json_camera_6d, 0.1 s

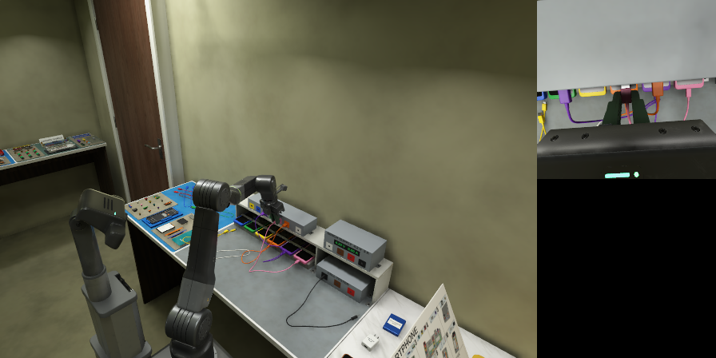R 34 195 1562, 19 78 60, 71 31 -63, 15. Base. Camera 1013, 1 -90 -43
{"arm": {"position": [0.034, 0.195, 1.562], "rotation": [0.675, -0.545, 0.498, 0.713, 0.307, -0.630], "gripper": 0.015}, "base": [0.000, 0.000, 0.000]}

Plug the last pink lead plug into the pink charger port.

{"arm": {"position": [0.038, 0.194, 1.565], "rotation": [0.675, -0.545, 0.497, 0.713, 0.308, -0.631], "gripper": 0.000}, "base": [0.000, 0.000, 0.000]}
